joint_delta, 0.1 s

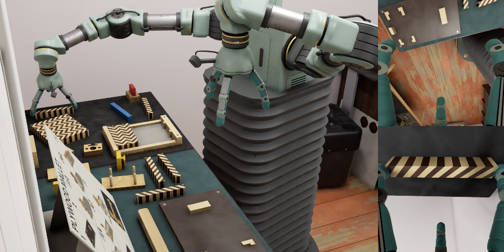R joints 93 43 -121 42 -111 92 -164, 575 -568 36, -8 -29 -95, 72 -68 14, 142, tips 0 -88 144, 76 46 143, -69 40 146. L joints 128 50 -102 98 -111 130 -89, 451 297 322, 0 0 -100, 0 -100 0, 142, tips 0 82 147, 71 -41 147, -71 -41 147. Torso joints 349. Base. Camera 1146 1043 812, -53 -70 -47, -80 60 0

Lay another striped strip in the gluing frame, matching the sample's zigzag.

R496498500495500497500499t500506502i488491506m505497503 L500499500499500500500500 B500500500
